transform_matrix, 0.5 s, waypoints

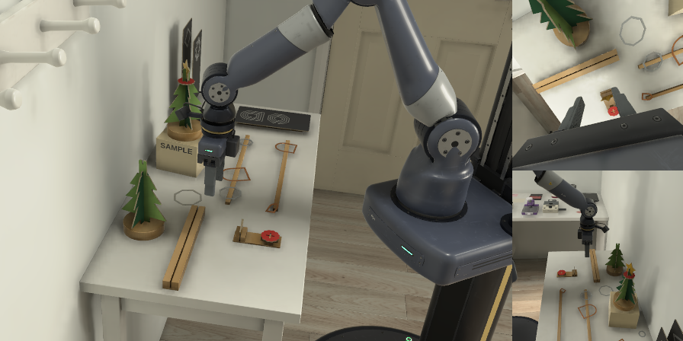R 476 -202 140, 1 0 -100, -63 -77 0, 53. Base. Camera 960 840 867, -42 -75 -52, -89 45 8
matrix: 0.773 -0.634 0.007 0.476 -0.634 -0.773 -0.004 -0.202 0.008 -0.001 -1.000 0.140; gripper: 0.053
base: 0.000 0.000 0.000

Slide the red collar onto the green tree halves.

matrix: 0.827 -0.562 0.004 0.370 -0.562 -0.827 -0.001 -0.140 0.004 -0.001 -1.000 0.056; gripper: 0.060
